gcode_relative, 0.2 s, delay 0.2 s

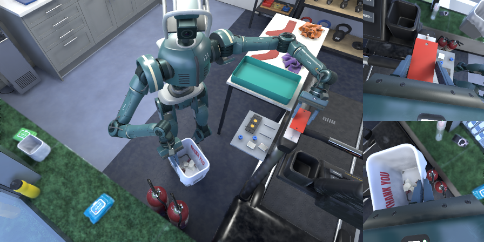R 437 -271 1024, 47 4 -88, 8 -100 0, 5. L 561 336 1145, 31 -56 -77, -87 -49 1, 61. Base. Camera 807 -414 1990, -50 24 -83, 46 89 -2

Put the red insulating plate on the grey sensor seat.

T1 G91 G1 X0.0 Y0.0 Z0.0 A0.0 B0.0 C0.0 S4.4
T2 G91 G1 X5.3 Y-9.0 Z-4.6 A0.1 B0.0 C0.0 S55.2
